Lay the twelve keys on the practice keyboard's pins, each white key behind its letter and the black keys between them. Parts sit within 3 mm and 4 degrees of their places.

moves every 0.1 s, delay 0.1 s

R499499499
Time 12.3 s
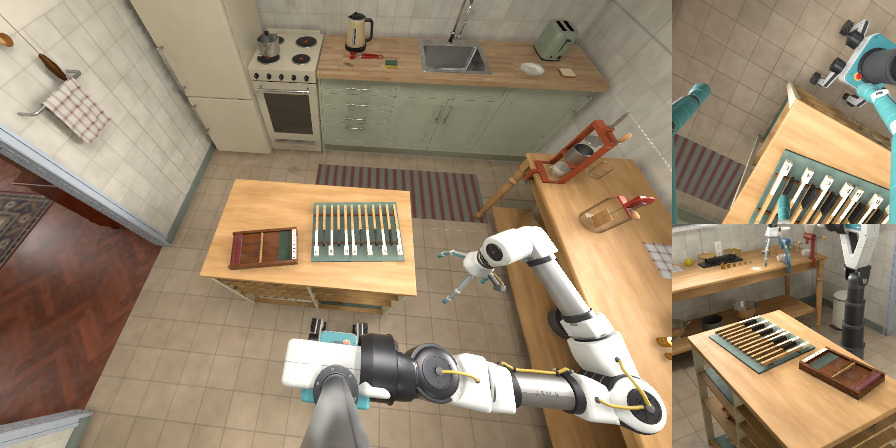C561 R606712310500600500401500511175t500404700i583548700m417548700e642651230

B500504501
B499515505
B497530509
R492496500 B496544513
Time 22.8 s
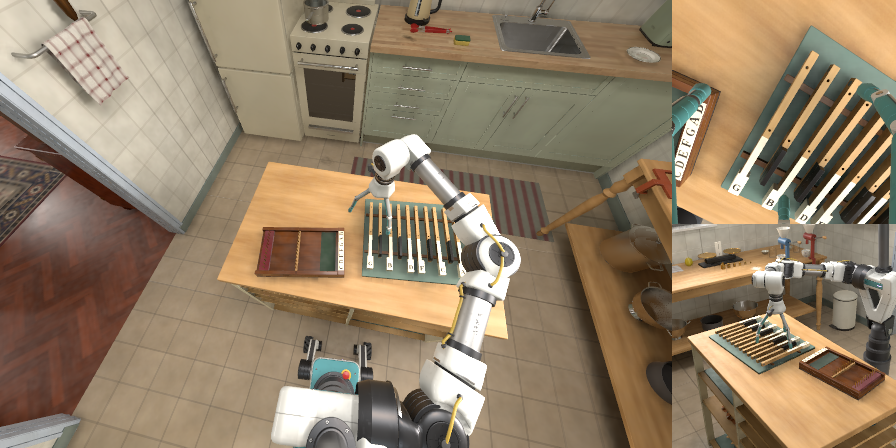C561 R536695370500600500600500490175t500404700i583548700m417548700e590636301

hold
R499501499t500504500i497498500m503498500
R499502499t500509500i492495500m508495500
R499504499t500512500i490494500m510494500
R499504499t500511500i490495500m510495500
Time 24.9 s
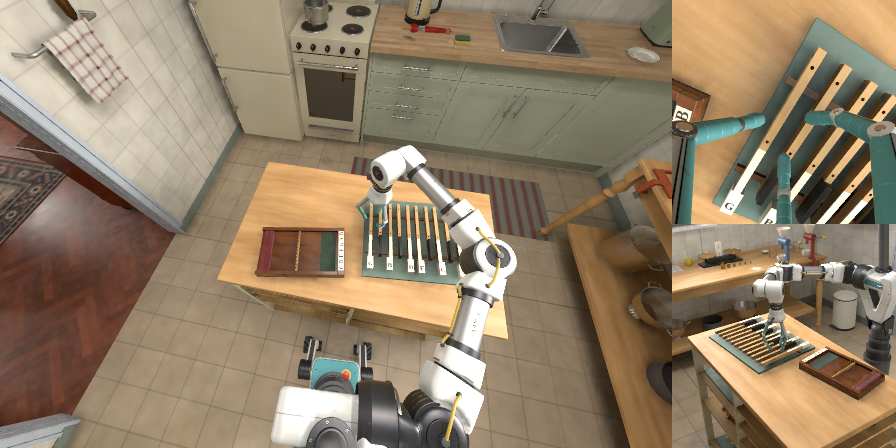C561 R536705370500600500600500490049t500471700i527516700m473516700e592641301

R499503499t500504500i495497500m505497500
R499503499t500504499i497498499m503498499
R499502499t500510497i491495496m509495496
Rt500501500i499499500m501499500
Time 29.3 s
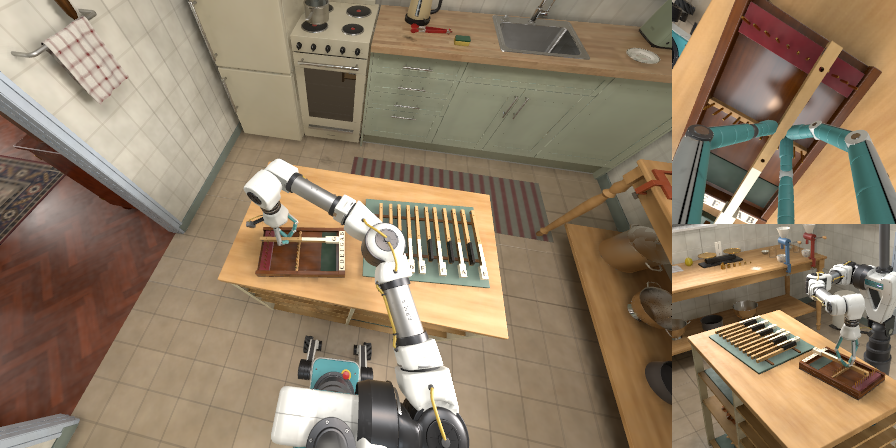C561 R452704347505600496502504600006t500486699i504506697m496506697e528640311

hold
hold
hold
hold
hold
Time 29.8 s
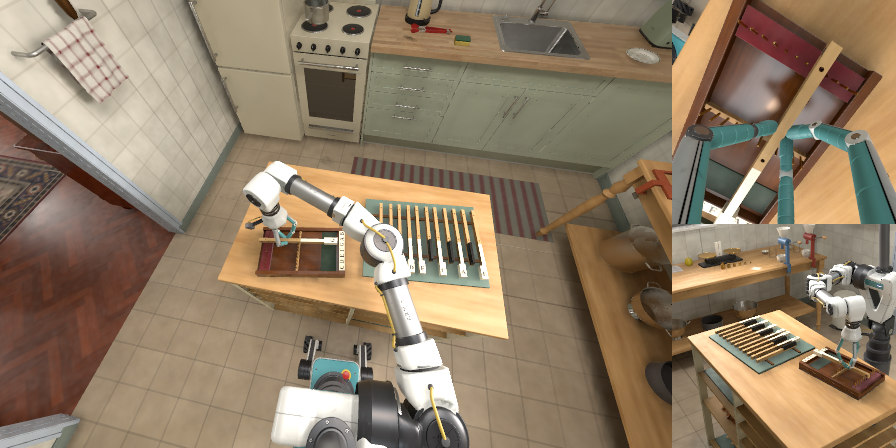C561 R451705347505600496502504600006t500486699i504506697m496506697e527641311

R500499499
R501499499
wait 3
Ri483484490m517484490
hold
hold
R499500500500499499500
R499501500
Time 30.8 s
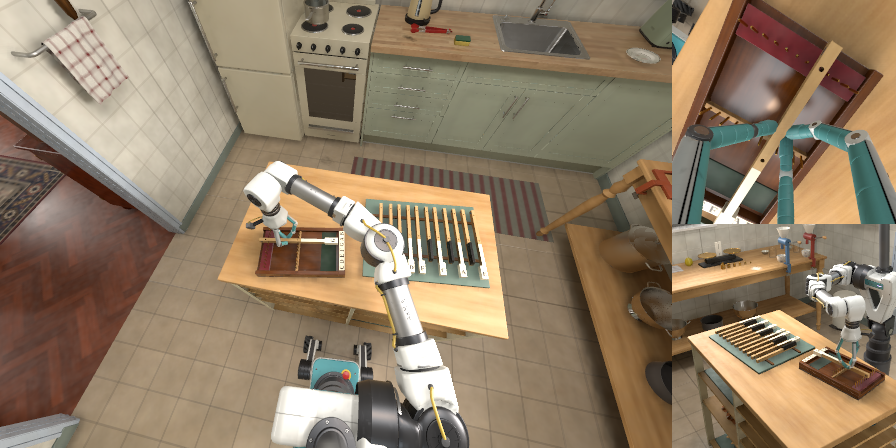C561 R451705347505600496502504600006t500486699i504505697m496505697e528641311

R499502500
R499503500500500499500
R500505499
R499506499
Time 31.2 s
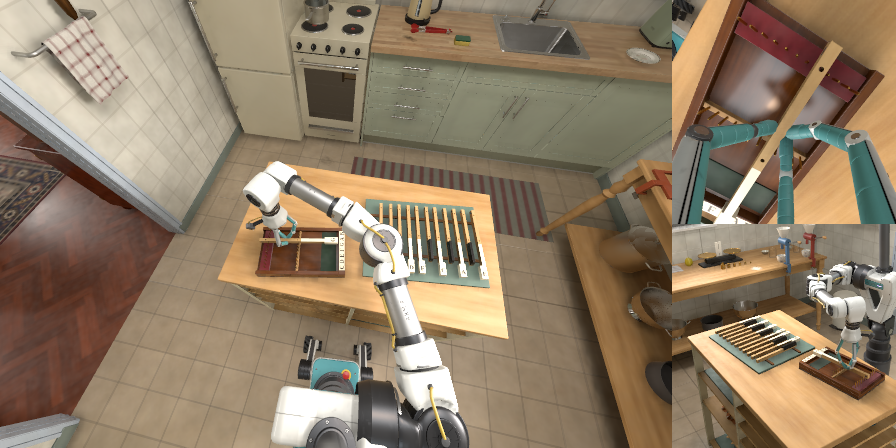C561 R451706347506600496501504600006t500486699i504505697m496505697e527641311

R499506499
R500506499
R500505499
R500504499
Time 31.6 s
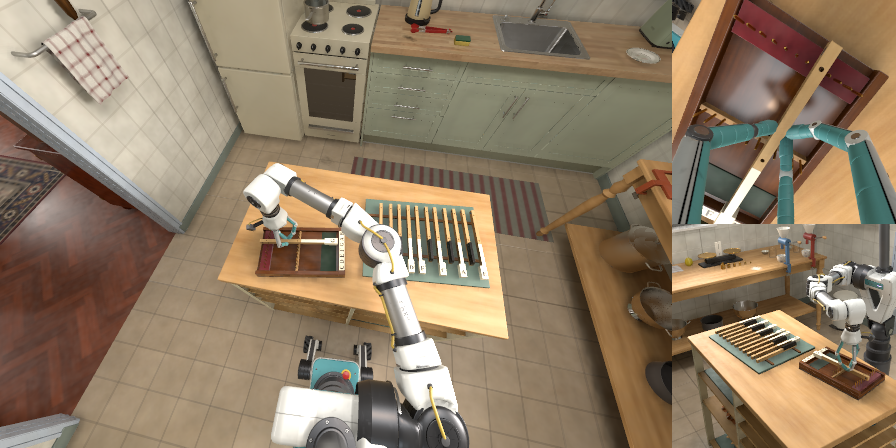C561 R451708347506600496501504600006t500486699i504505697m496505697e526642311

R500504499
R499504499
R500505499i484483490
R499506499
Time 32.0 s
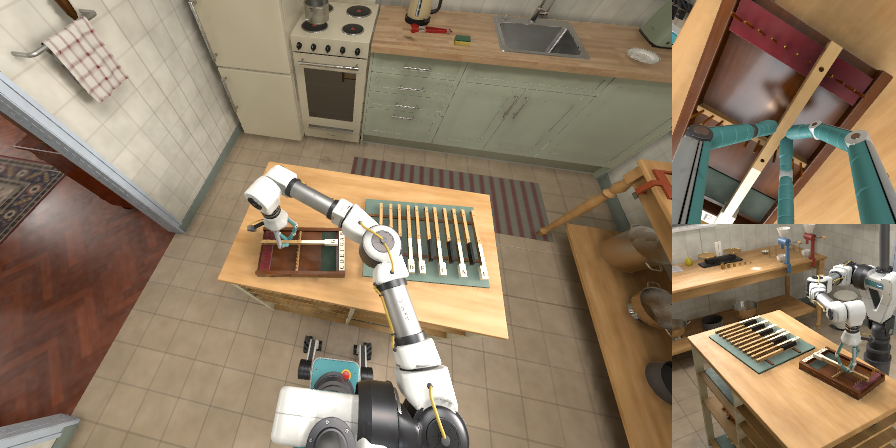C561 R451710347506600496501504600006t500486699i504505697m496505697e527643311

R500506499
R500506499
R500505499i482487490m518487490
R499504499
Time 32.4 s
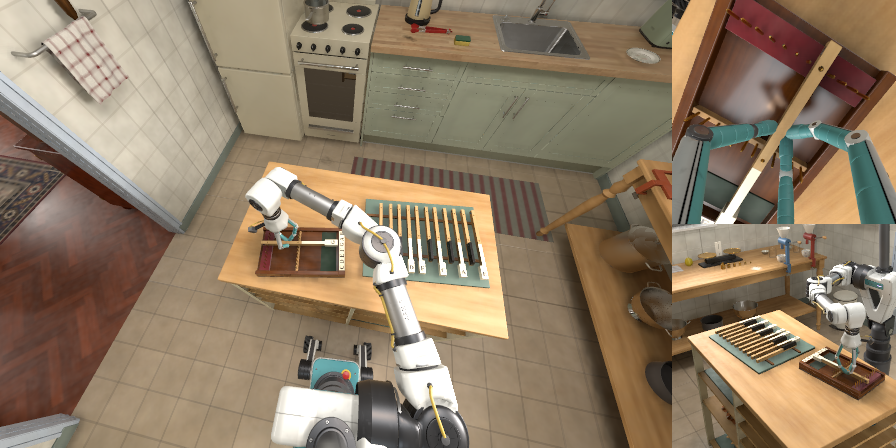C561 R451712347506600496501504600006t500486699i504505697m496505697e527645311

hold
R499501498
hold
hold
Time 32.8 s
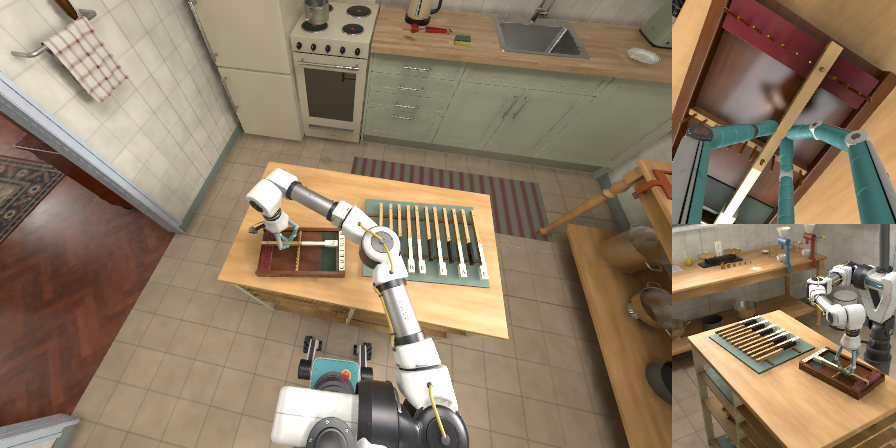C561 R451713347506600496501504600006t500486699i504506697m496506697e527645311

hold
R500499499t500516494i487489493m514489493
R500500499t500505498i495496498m505496498
Rt500499500i501500500m499500500
R500499499t500499500i501501500m499501500
R500497499t500499500i501501500m499501500
R499495499t500501500
R499486499t500497500i502501500m497501500
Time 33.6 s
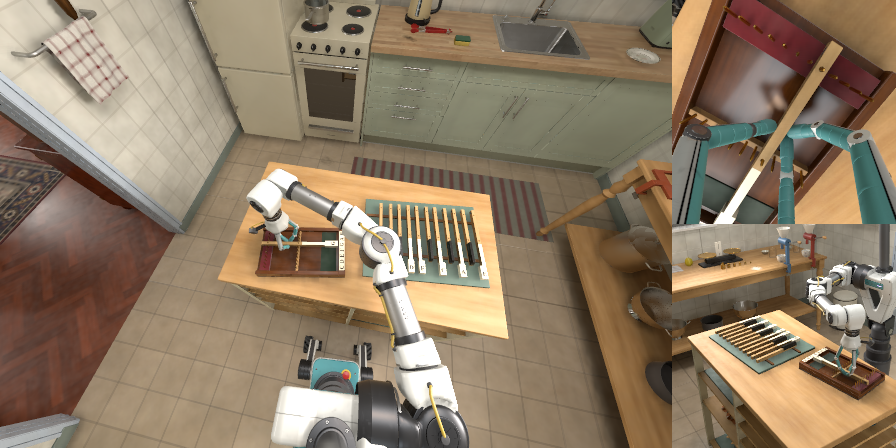C561 R451713347506600496501504600011t500484699i506508697m494507698e527645311

R500477499m498501500
R503470500500501500500t500495500i507502501m493502501
R509470501500503500500t500498500i508502501m493502501
R519474503500509500500t500500501i507501501m493501501
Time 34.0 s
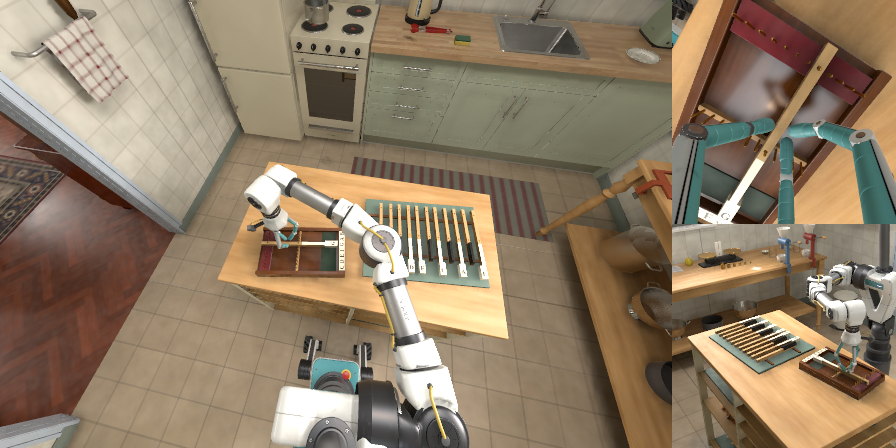C561 R451708347506600496501504600017t500480699i509509698m491509698e527642311

R529480505500515501500t500501500i504501501
R542486507501523501500t500501500i503500501m497500501
R553491510501529501500
R561495511501533501500
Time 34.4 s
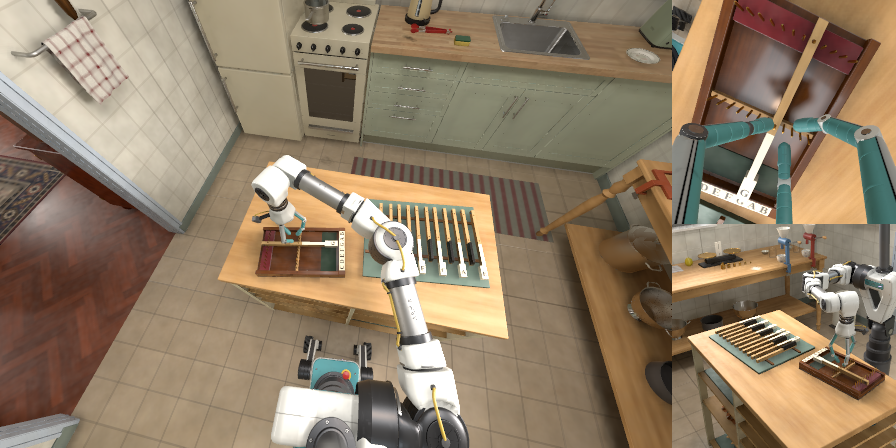C561 R459701349505600496516504599026t500480699i516510699m484510699e535639312

R566498512501535501500
R568499512501536500500
R569499512501537500500
R569499512501537500500e558499490
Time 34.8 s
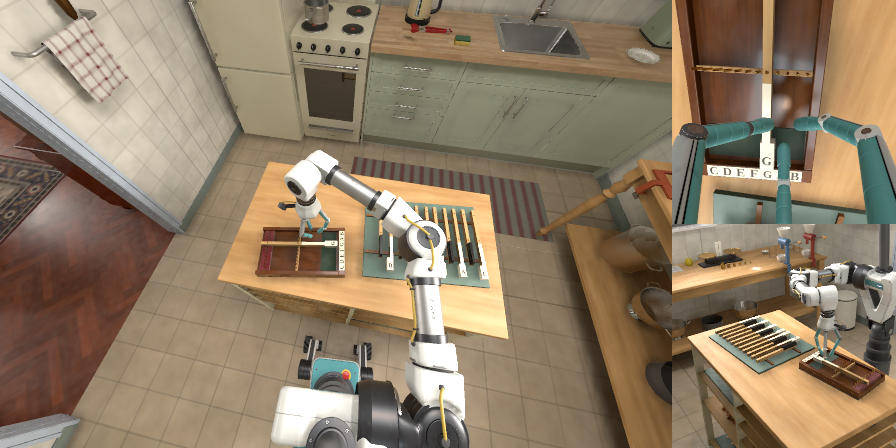C561 R482700353501600496556503583027t500480699i517510699m483510700e560639311

R569499512501536500500
R568499512501536500500
R568499512501536499500
R568499513502536499500
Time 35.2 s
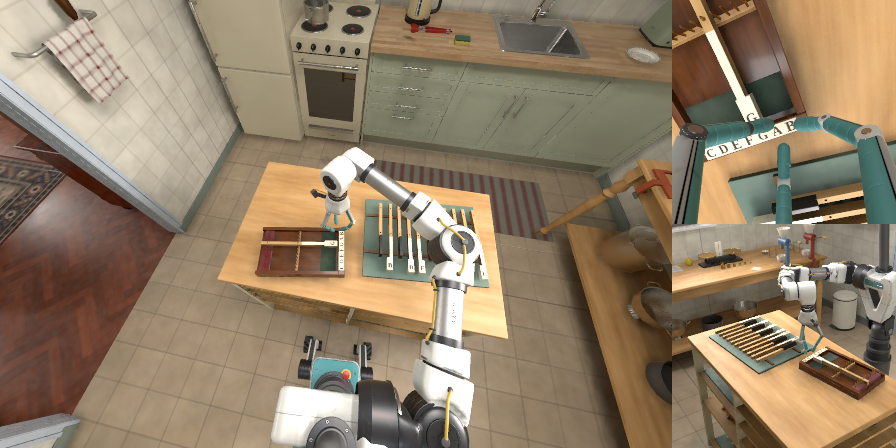C561 R502700357500600497582502557027t500480699i517510699m483510700e574639308

R568499513502536499500
R568499512502535499500
R568499512501533499500
R567499512501528499500
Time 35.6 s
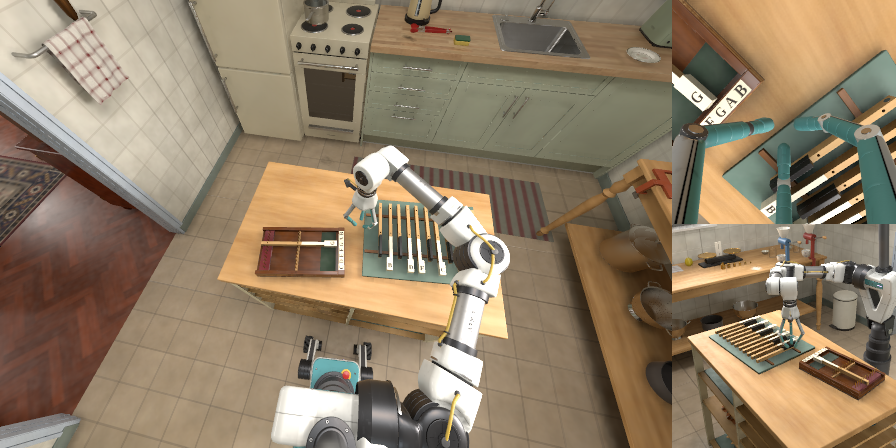C561 R525700362499600499598501520027t500480699i517510699m483510700e590640302

R564501512501522499500
R557504510501514499500
R548508509500507499500
R535513506
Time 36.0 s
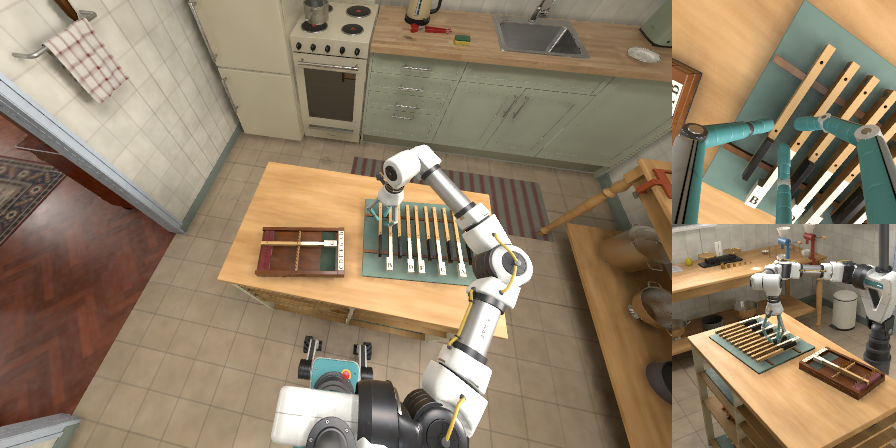C561 R546701366499600500600501492027t500480699i517510699m483510700e600641296

R524516504
R512514502
R505509500
hold
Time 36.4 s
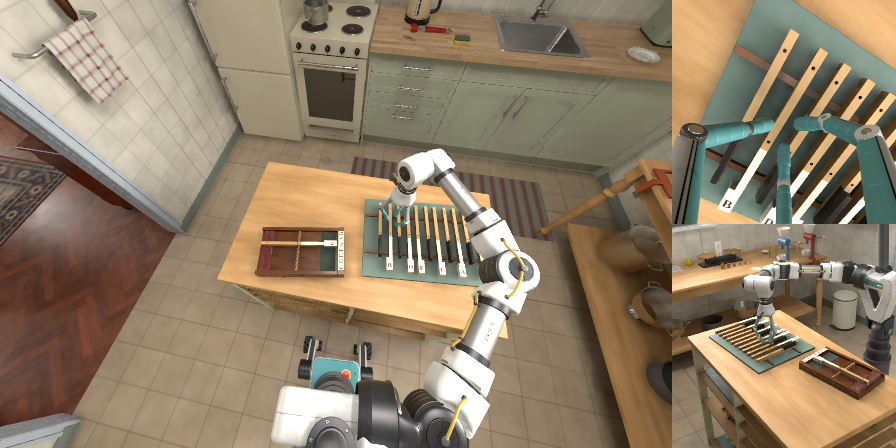C561 R556706368500600500599500490027t500480699i517510699m483510700e603643293

hold
R499499499
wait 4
R498498499
hold
hold
R497509499
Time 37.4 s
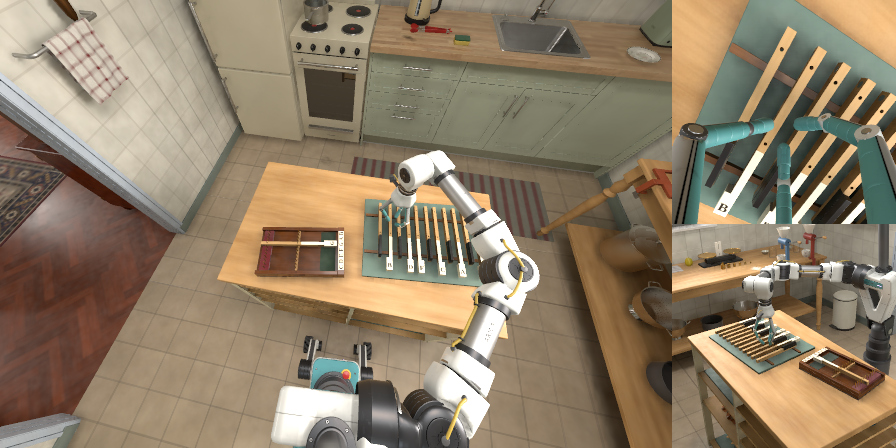C561 R556707368500600500600500490027t500480699i517510699m483510700e604644293

R497520499
R497528499
R498527500t500502500i498499500m503499500
R498518499t500504500i496498500m505498500
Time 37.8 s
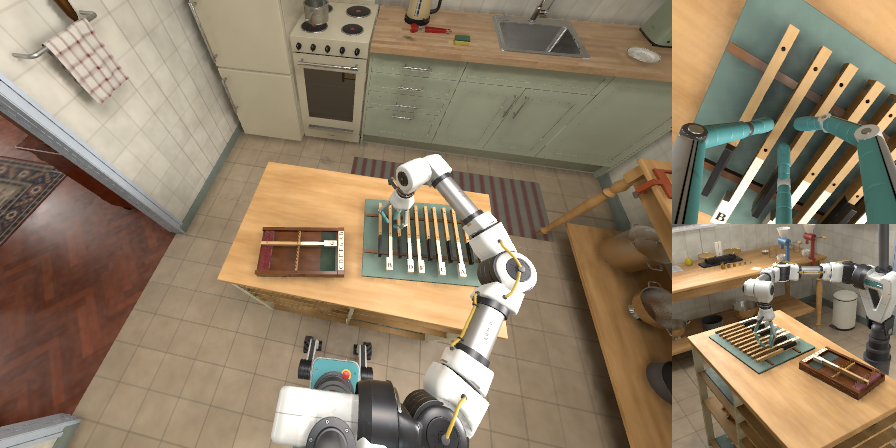C561 R556712368500600500600500490027t500480699i517510699m483510700e604646293

R498509499t500504500i496498500m505497500
Rt500504500i496498500m504497500
Rt500504500i496498500m503498500
Rt500504499i495497498m506496498
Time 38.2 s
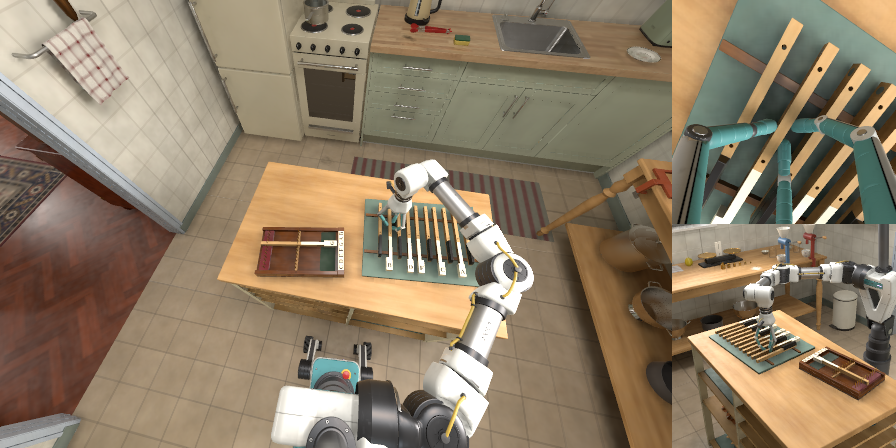C561 R555717368500600500600500490017t500484699i513508699m488507700e604648293

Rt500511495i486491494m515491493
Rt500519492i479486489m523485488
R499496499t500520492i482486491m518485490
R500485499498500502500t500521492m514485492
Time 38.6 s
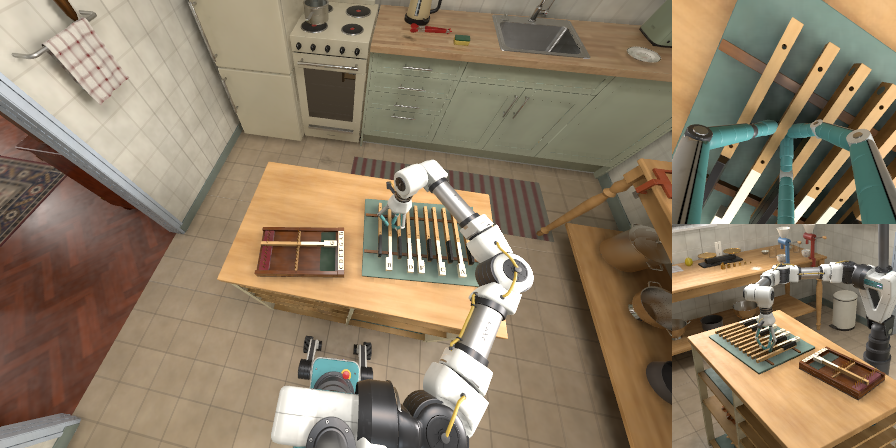C561 R555717368500600500600500490007t500486698i505506697m496506697e604648293

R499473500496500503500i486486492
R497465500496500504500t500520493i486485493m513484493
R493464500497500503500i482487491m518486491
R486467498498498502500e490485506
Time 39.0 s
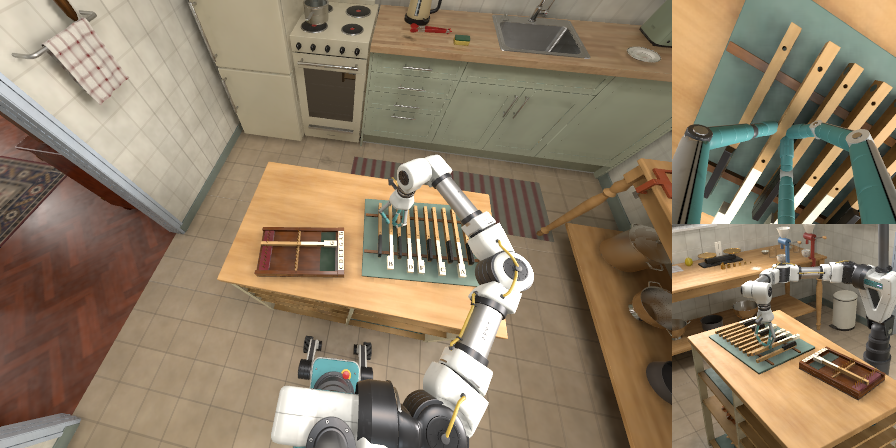C561 R555709368497600496599503490006t500486698i505505697m496506697e602645294

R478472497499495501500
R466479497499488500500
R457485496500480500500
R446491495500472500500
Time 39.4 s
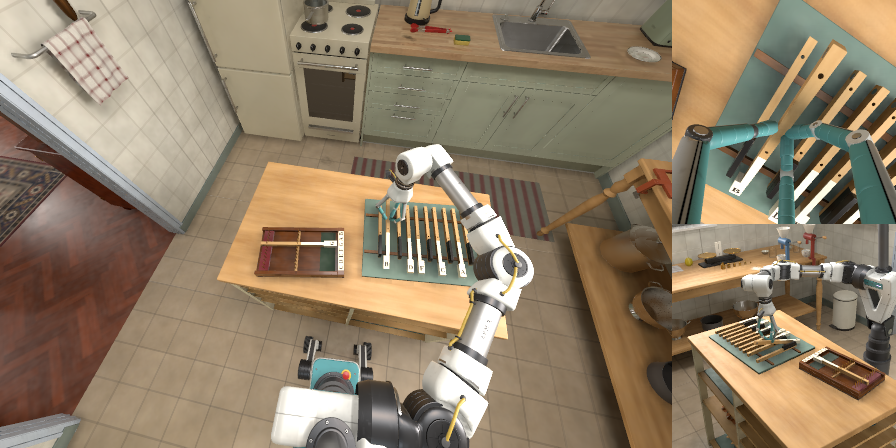C561 R549701367496600495600504495006t500486698i504506697m497506697e599641296

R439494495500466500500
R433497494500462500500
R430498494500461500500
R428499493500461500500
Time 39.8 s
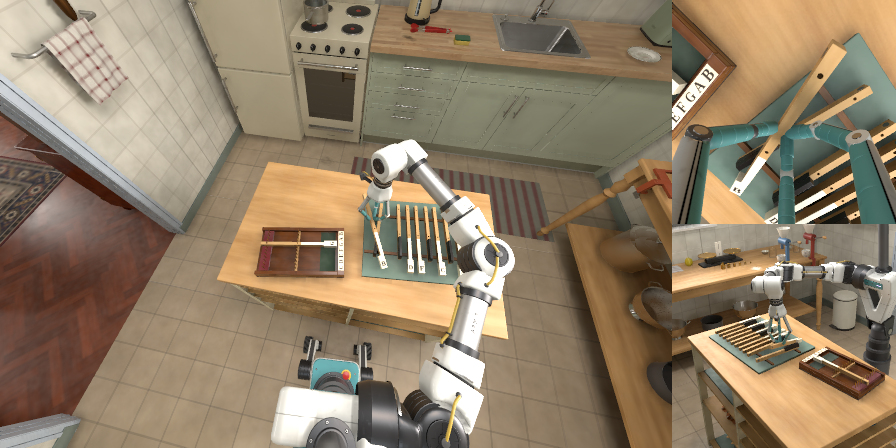C561 R531699366498600493595504530006t500486698i504506697m497506697e588640302

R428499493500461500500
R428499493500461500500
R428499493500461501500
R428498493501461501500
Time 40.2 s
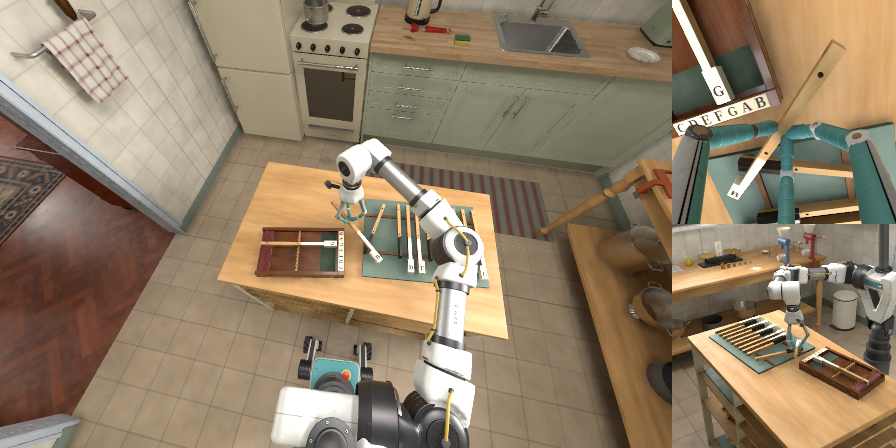C561 R508699364501600493573504568006t500486698i504506697m497506697e571639309

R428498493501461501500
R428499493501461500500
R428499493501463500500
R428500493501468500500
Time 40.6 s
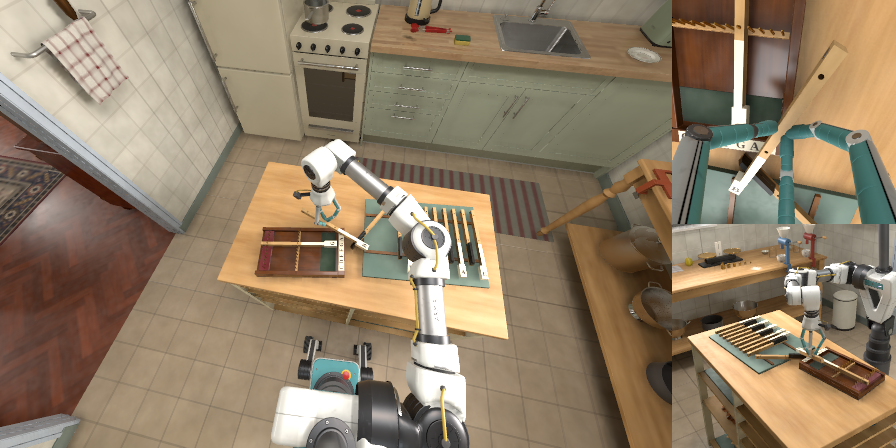C561 R485699363503600494537504593006t500486698i504506697m497506697e552638312

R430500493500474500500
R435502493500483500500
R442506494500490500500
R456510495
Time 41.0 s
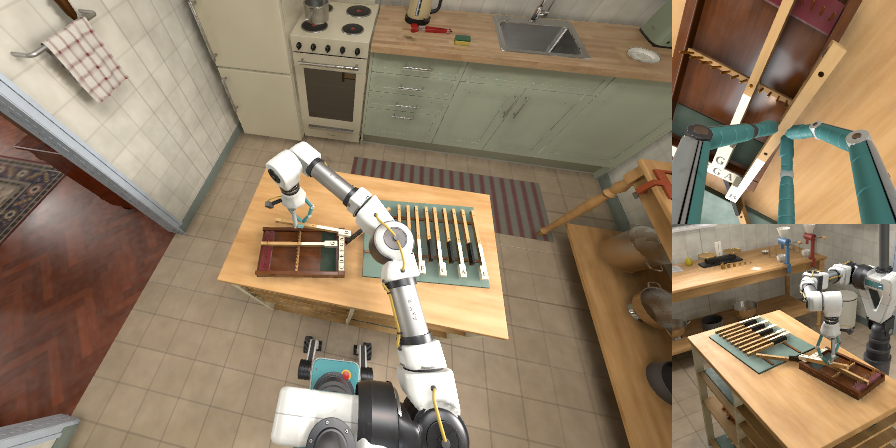C561 R461700361506600495504505600006t500486698i504506697m497506697e525638310

R469513497
R484512498
R493509499501500501500
R498504499
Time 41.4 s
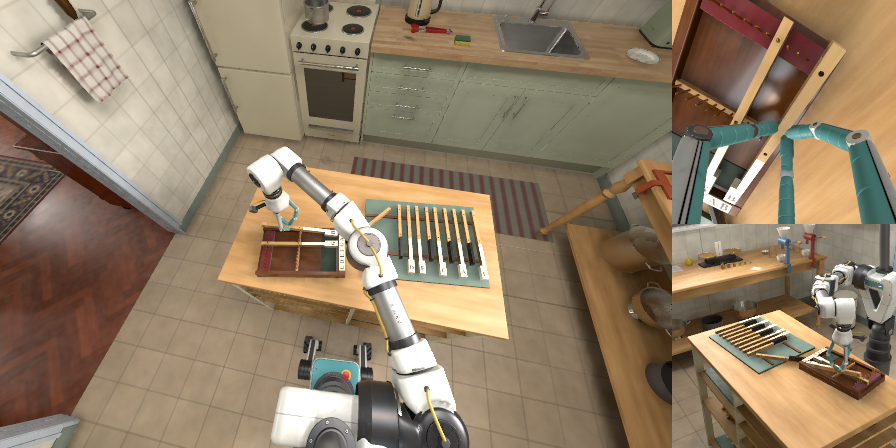C561 R452703360506600495502505600006t500486698i504506697m497506697e517640308

hold
hold
hold
hold
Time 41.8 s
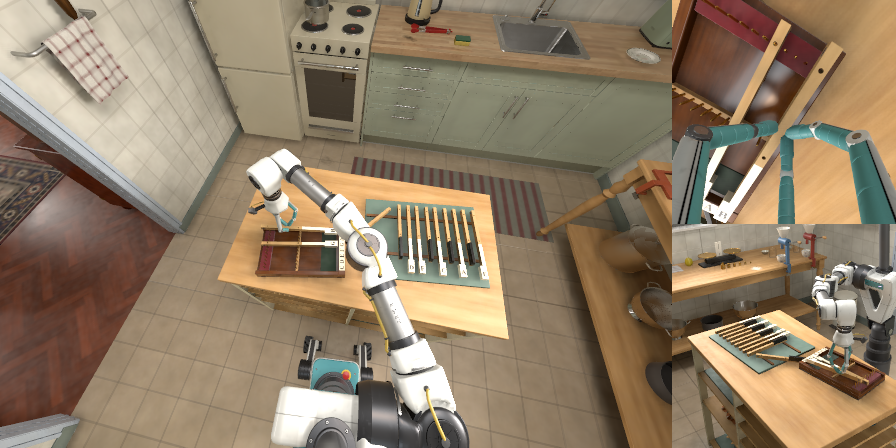C561 R451705360505600496502504600006t500486698i504506697m497506697e517641308

hold
R501500498
R502500498
hold
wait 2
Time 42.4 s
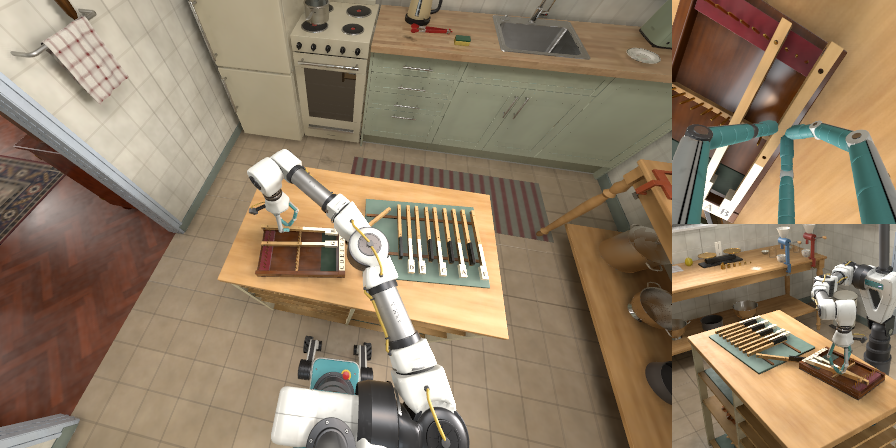C561 R451705360505600496502504600006t500486698i504506697m497506697e518641308

hold
R499496499
R499494499
R499490499
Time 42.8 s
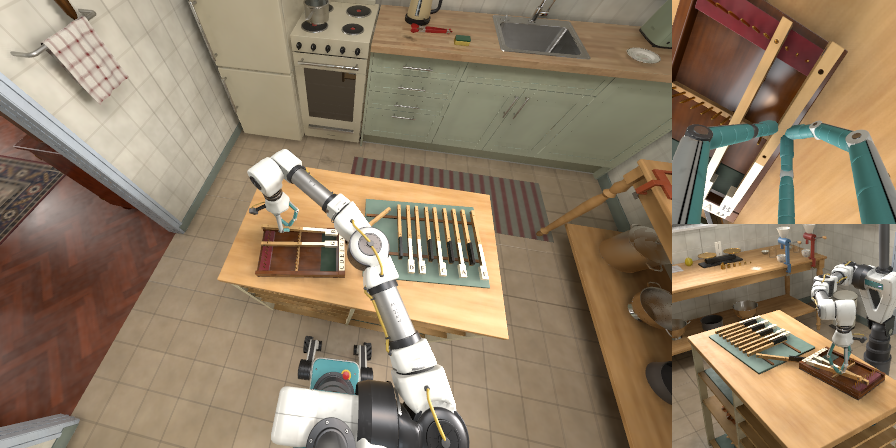C561 R451704360505600496502504600006t500486698i504506697m496506697e518641308

R498489498
R499491498
hold
hold
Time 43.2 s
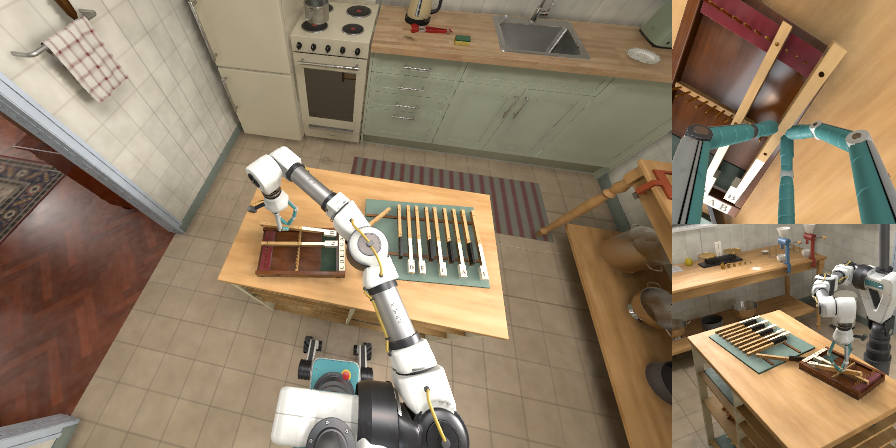C561 R451702360505600496501504600006t500486698i504506697m497506697e518639308

R500498499
hold
R500498499500500499500
R500499499
hold
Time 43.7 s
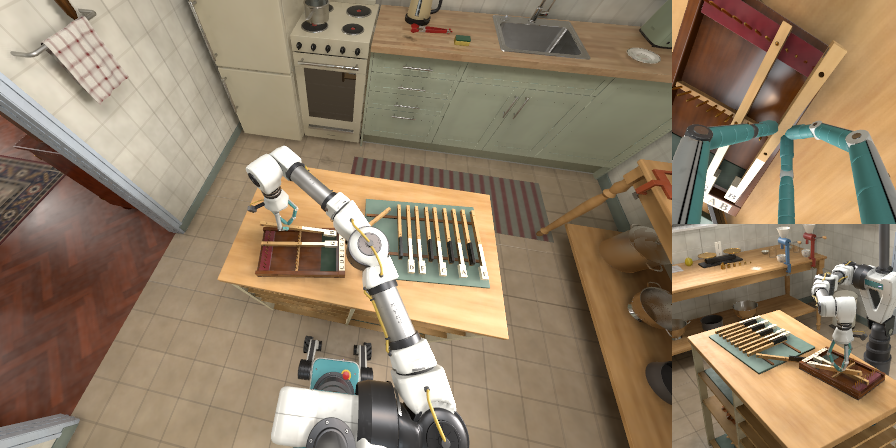C561 R451701360505600496502504600006t500486698i504506697m497506697e518639308

hold
R500499498
R503499499 B500501501
R510499500500501500500 B499503505
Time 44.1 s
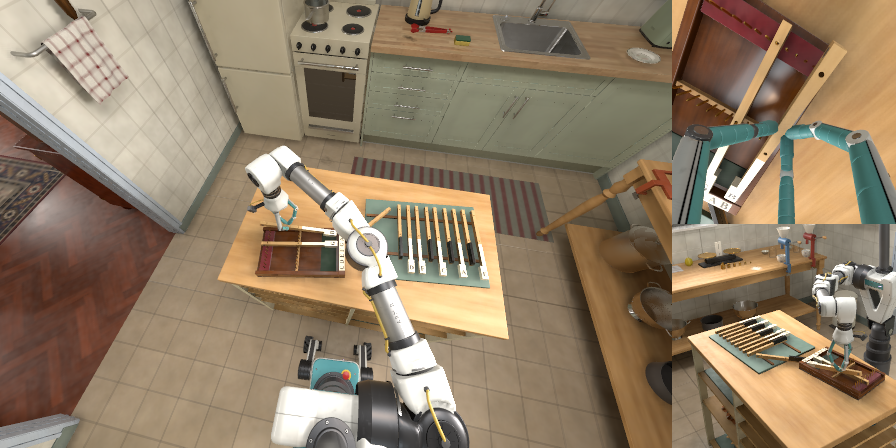C561 R451702360506600496502504600006t500486698i504506697m497506697e517639307

R519499503500502500500 B498507509
R527499505500503500500 B497510513
R531499506500504500500 B497512516
R534500506500504500500 B497512516
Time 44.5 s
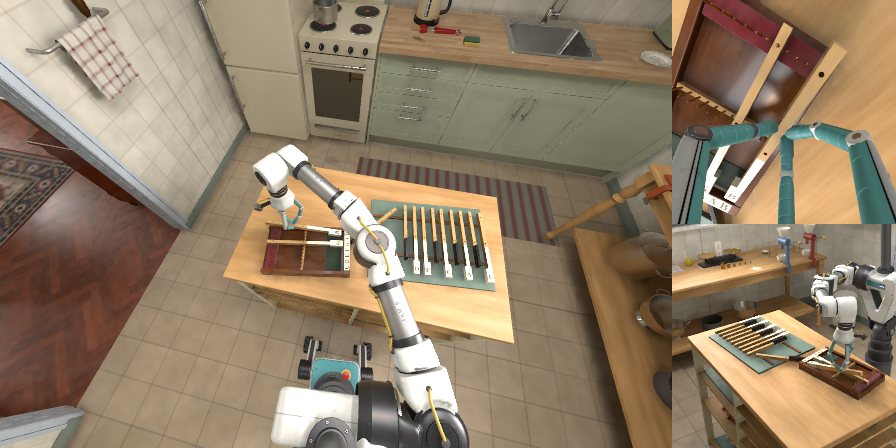C561 R457701362505600496504504600006t500486698i504506697m497506697e523639309

R533499505500504500500 B497511514
R529499504 B497508511
R519498502499502500500 B498505507
R511498500
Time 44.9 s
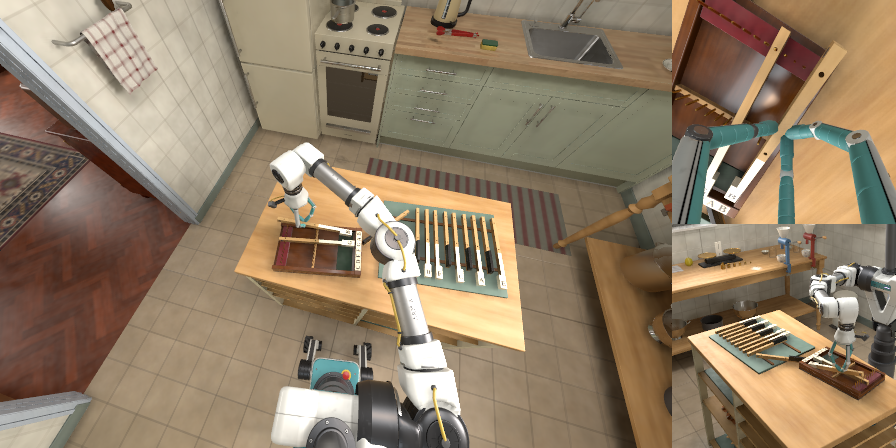C561 R469702363505600496508504600006t500486698i504506697m497506697e535639311

hold
hold
hold
hold
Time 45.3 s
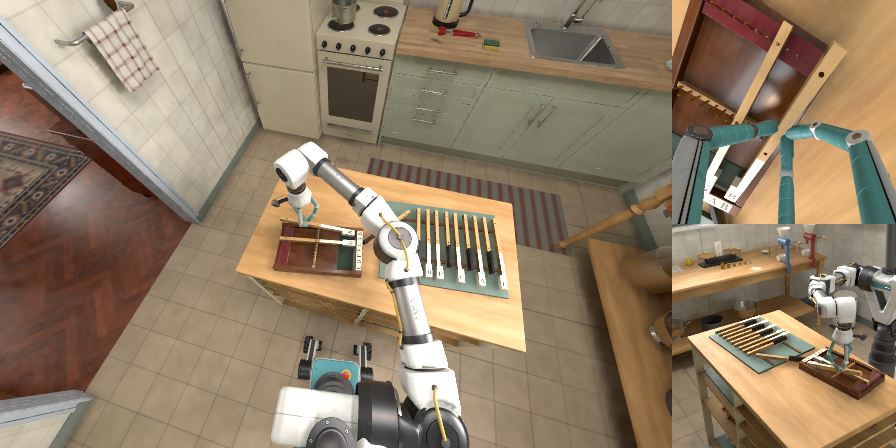C561 R470701364505600495509505600006t500486698i504506697m497506697e536639312

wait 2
R501500499
R502501499501501498500
R501503499
R500503499501501497500
